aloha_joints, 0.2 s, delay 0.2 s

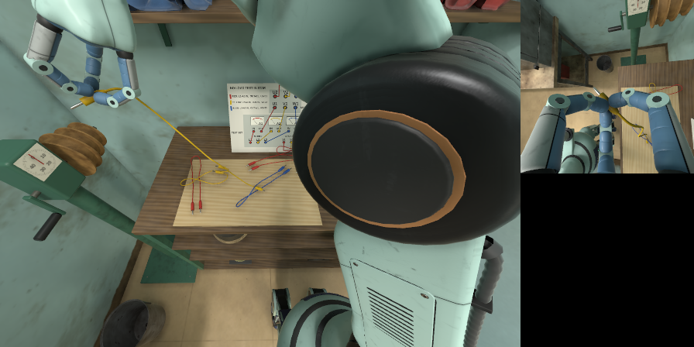R joints -46 21 47 26 93 85, 310 472 1376, -22 52 -82, 76 -44 -48, 6, tips 0 -7 129, 12 4 133, -13 5 133. Torso joints 279. Base. Camera 46 209 1521, 60 -1 -80, -1 -100 0
[-0.809, 0.359, 0.812, 0.454, 1.620, 1.492, 0.04, 0.000, -0.007, 0.129, 0.012, 0.004, 0.133, -0.013, 0.005, 0.133, 0.279, 0.000, 0.000, 0.000]

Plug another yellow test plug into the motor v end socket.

[-0.799, 0.394, 0.648, 0.725, 1.610, 1.995, 0.00, 0.000, -0.006, 0.130, 0.001, 0.002, 0.125, -0.001, 0.002, 0.125, 0.279, 0.000, 0.000, 0.000]
